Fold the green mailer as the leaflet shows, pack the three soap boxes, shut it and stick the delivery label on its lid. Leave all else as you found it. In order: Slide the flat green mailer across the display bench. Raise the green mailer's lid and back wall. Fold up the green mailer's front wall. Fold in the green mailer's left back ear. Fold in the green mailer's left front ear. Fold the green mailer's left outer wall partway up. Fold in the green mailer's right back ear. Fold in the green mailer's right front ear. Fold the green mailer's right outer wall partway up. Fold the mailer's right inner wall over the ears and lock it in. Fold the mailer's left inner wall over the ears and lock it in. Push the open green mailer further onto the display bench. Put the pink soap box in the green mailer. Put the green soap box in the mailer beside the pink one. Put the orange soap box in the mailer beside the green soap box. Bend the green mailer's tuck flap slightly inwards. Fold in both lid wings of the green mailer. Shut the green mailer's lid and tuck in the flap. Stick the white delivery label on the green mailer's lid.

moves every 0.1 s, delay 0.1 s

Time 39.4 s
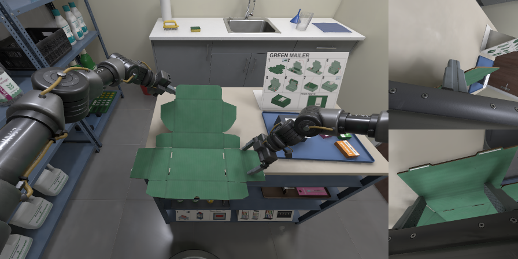C548 R559655344450586500500500400110e630561305 L483617415567567533571430500000e429556327 E500548

hold
hold
hold
L501500500
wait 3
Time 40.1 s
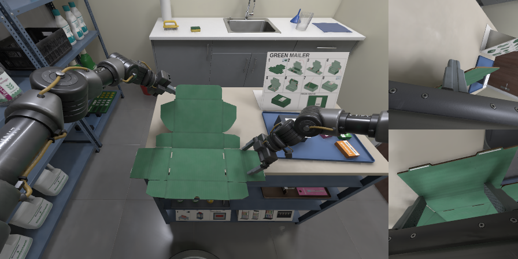C548 R559655344450586500500500400110e630561305 L483617415567567533571429500000e428556327 E500548

L501495495499500499500
L501488487498501498500
L501477474497503497500
L500469462496504497500e452470489
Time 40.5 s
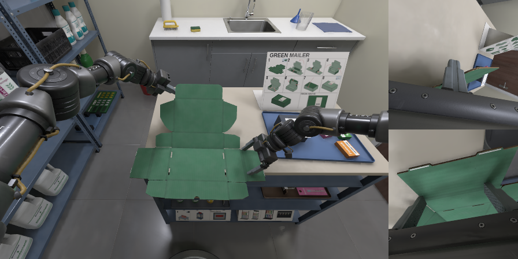C548 R559655344449586500500500400110e630561305 L483614412568566531570428500000e424554327 E500548

L501462448495506498500
L501461438493508498500
L502466430492509499500
L502473426491509501500
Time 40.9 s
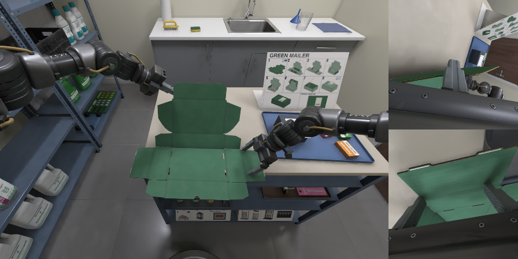C548 R559656344449586500500500400110e630562305 L484601391572566522568426500000e405542322 E500548

L502482423491510502500
L503490421490510502500e470485481
L503501421491509501500e473493482
L504509421492508501500e476499484
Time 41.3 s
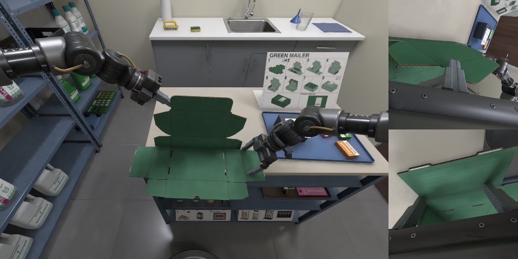C548 R559655344449586500500500400110e630561305 L485594358572569504569428500000e388534312 E500548

L503519423493507501500
L502528425493506502500
L501538430494506502500
L501543436495505502500e493523497
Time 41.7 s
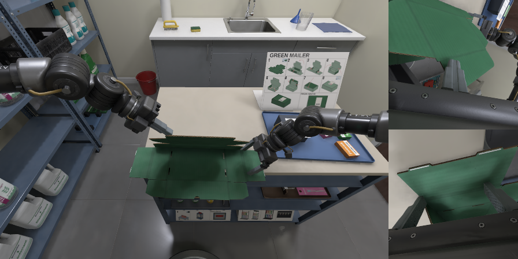C548 R559655344450586500500500400110e630561305 L485602333571570495571429500000e382537308 E500548

L501545445495504501500
L501541455496503501500
L500534467
L500521480498502500500
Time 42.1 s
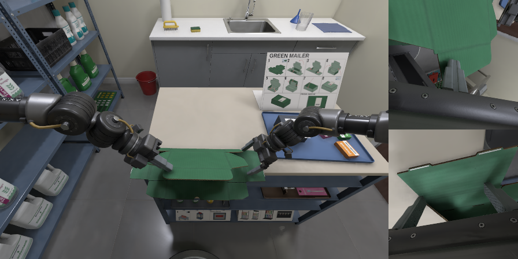C548 R559656344450586500500500400110e630562305 L485618312569571488572430500000e380547307 E500548

L500505496499501500500
L501490510500500500500
L501474527502498500500
L501464541503498499500
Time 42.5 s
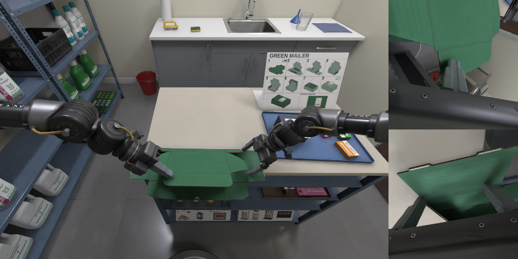C548 R559656344450586500500500400110e630562305 L485619311569571487572430500000e379550307 E500548

L501456555503497499500e505468502
L500456561503496499500e508469503
L501469545
L501486521
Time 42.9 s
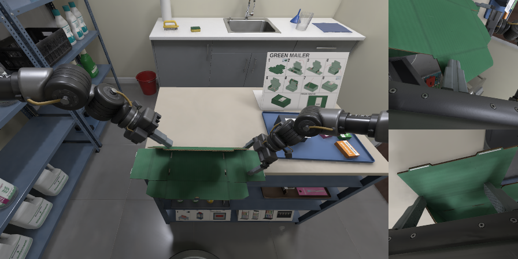C548 R559655344449586500500500400110e630561305 L485602331571570493571429500000e381539308 E500548

hold
hold
hold
L500501501
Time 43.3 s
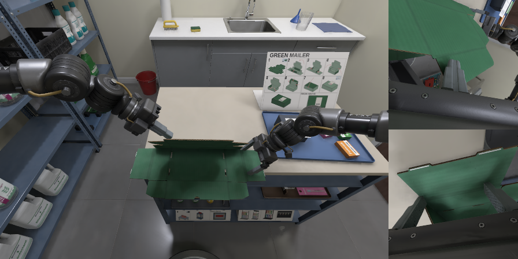C548 R559655344450586500500500400110e630561305 L485601333571570494571429500000e382537308 E500548

L500499506501500500500
L500490531502498499500
L499481560504495499500
L498481581506493498500e521491513
L498488587508492498500e526494516
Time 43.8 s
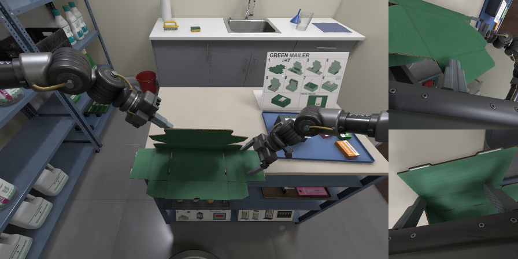C548 R560655344450586500500500400110e630561305 L485597344572570497570428500000e384536310 E500548

L498500587509492499500
L497509586509491499500
L494517580508491499500
L489521571508491499500
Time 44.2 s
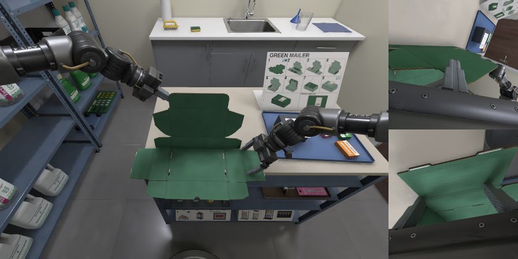C548 R559655344450586500500500400110e630561305 L484596380573568513568427500000e399538318 E500548

L478520555507492500500
L466516536505494501500
R500502499 L453507511502497503500
R500496499500500499460 L444500487499500506500
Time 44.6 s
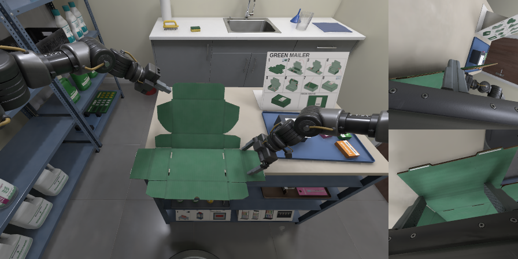C548 R559655344449586500500500400110e630561305 L476602397571566523568427500000e403542321 E500548

R499483496500500497460 L442495465497503509500
R497469492500500494460e502475501 L445493450495505511500e457470471
R495455486500500490460e500463503 L454497439494505512500e462469470
R494448481500500488460e496457505 L465504433494505513500e478480480
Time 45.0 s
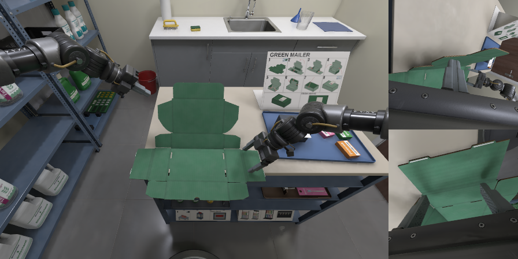C548 R559648342454589500500500400082e631553305 L453601384563575519576435501000e385532309 E500548

R493448480500500486460e491456507 L481515429494505513500e472484474
R494455481500500487460e487460508 L494523428494504512500e478490478
R496467485499500489500 L504530425493504511500e483495483
R497476490499500493500 L510532425493504511500e492499492
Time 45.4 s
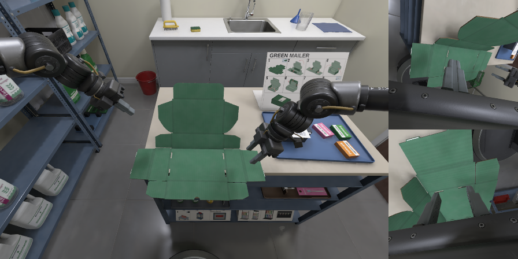C548 R557631336468595501500501400042e629542307 L446605362553584511585447501000e377529302 E500548

R499488495499500496500 L512530431494504510500
R500496498 L510527441495503509500
L507519457496502507500
L505513471
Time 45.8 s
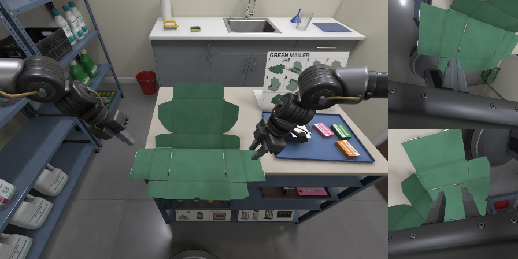C548 R556625333474597500500500400030e626535308 L450616336541591503591459500000e374529300 E500548

L502506485499501502500
L501503494
hold
hold
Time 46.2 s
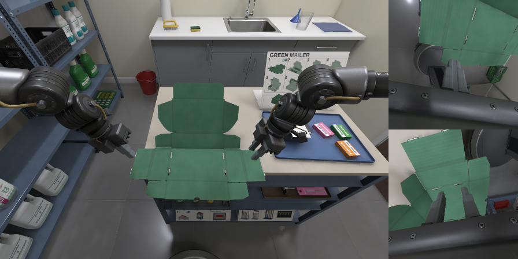C548 R556625333474597500500500400030e626535308 L451620328538593500593462500000e375530300 E500548

hold
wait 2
L499499499
hold
hold
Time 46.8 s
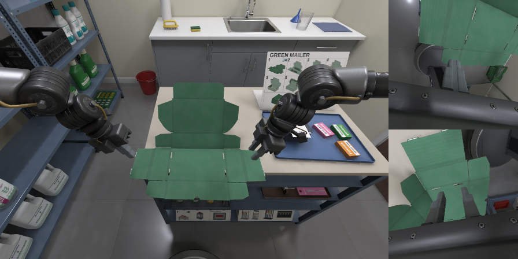C548 R556625333474597500500500400030e626535308 L451620328538593500593462500000e375530300 E500548

hold
R492500501500500501500 L505503496
R481501503500500502500 L511507491
R465502507500500504500 L520514483501499499500
R451502511500500506500 L527521477502499499500
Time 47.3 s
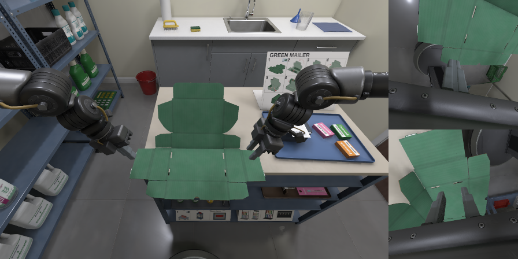C548 R553625333473596500500500400030e624536310 L452621326538593500593462500000e375530301 E500548

R436502513500501508500 L535528470503499498500e520520521
R426503514501501509500 L540531466504499498500
R422504515501501510500e451516525 L543533463504499498500
R423505515500501510500e451515522 L543533464505499497500
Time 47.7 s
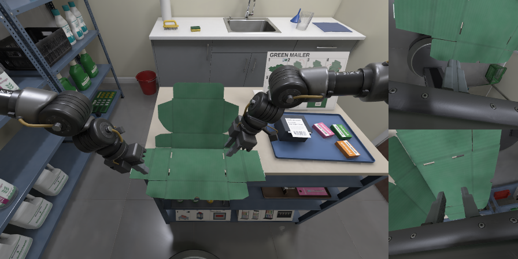C548 R527626338463593500499500400030e605542321 L467632314540592505592460500000e387541312 E500548

R430510516500501510500 L539534468506498496500
R440518515500501508500 L534536472507497496500
R457528516501501506500 L528538480509496495500
R472537516501500504500 L523540486511495495500
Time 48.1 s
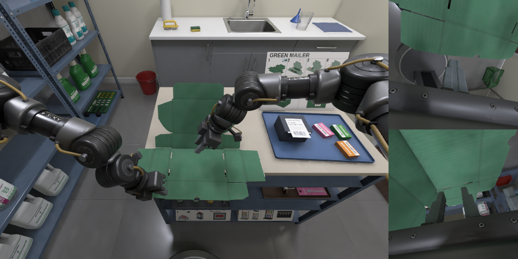C548 R503630343453588500498499400030e592548325 L480644304543590512590457499000e397555318 E500548

R487545514 L517538494512494495500e494573479
R495546511501500501500 L514535500513493495500e483574466
R500541507 L510530507513493496500e477571456
R502534504 L507526512513493498500e478567450
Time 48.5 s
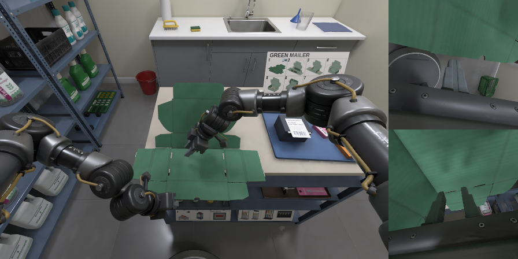C548 R495646349450587500499499400030e583561326 L488658300547584528587451499000e398582312 E500548

R502524501 L505519515512494499500e484557452
R501517500 L503515514511494500500e491546458
R501510500 L502510512509495500500
R501509500 L500507510506497500500
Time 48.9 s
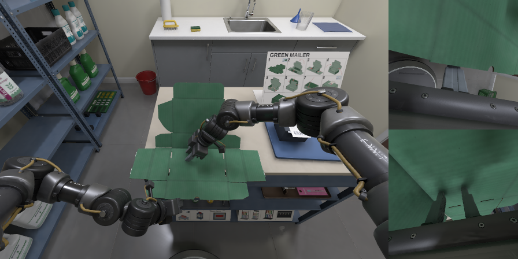C548 R496655350450586501498500400030e582567326 L491667304546578543587450499000e393603296 E500548

hold
hold
hold
hold
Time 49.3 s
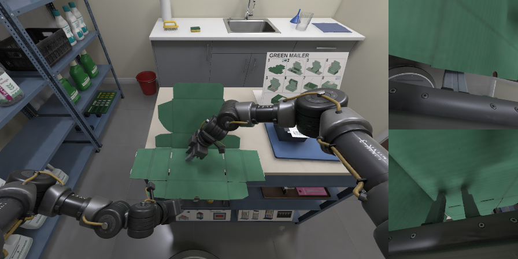C548 R496656350449586501498500400030e581568326 L491669307544575548587450498000e393608292 E500548

hold
hold
L500501502
L499501503
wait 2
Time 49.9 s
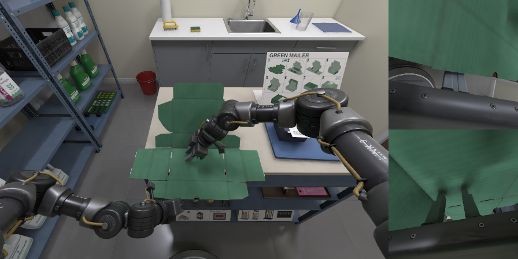C548 R496655350449586501498500400030e581568326 L491669307544575549587450498000e393608292 E500548

hold
L500498501
L500494501
L500489501499500500500
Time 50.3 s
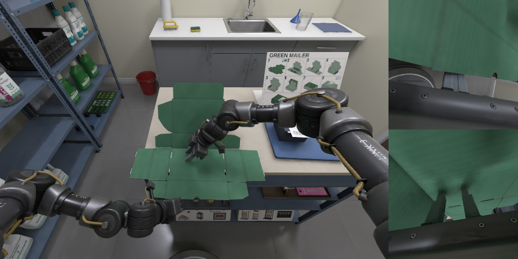C548 R496655350449586501498500400030e581568326 L491668307544575549587450498000e393608292 E500548

L500484500498501500500
L501479501497502499500
L501476502496503499500
L501474505495503500500
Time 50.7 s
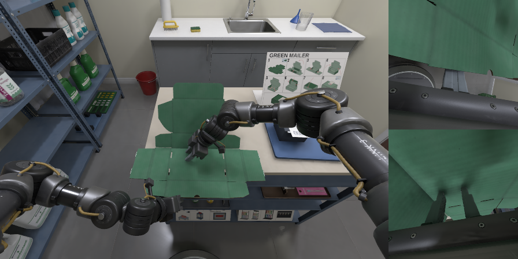C548 R496655351449586501498500400030e581568326 L491662307545576546586450498000e392603296 E500548

L500475508494503501500
L499476512494502501500
L499478515495502501500
L499480518497501502500
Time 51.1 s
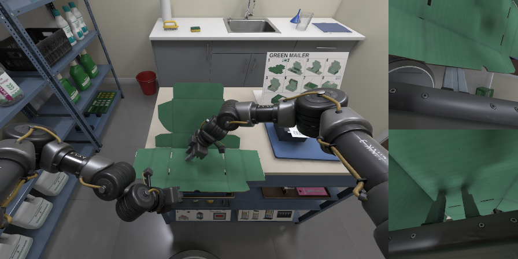C548 R495655350449586501498500400030e581568326 L491652309547579539586450498000e398584312 E500548

L500481520
L500483523500500503500e522457518
L501485525501499505500e523461518
L501489527501499506500e524464515
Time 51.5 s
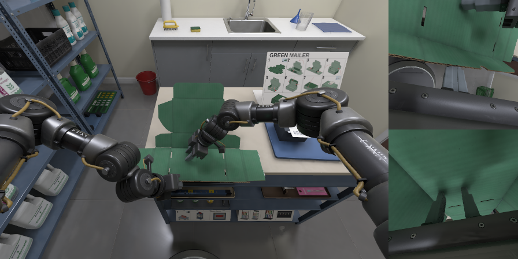C548 R496655351449586501498500400030e582568326 L491645316544582538588453498000e407564322 E500548

L501492528502499506500
L500498529502499507500
L500503529502499507500
L500508529502499507500
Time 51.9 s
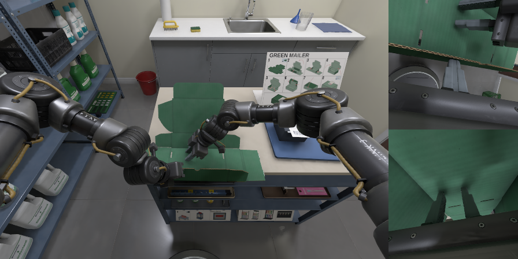C548 R496655351449586501498500400030e581568326 L491644326536584540592461498000e414556325 E500548

L500512527502499506500
L500513524502499505500
L500513520502499504500
L500511516502500503500
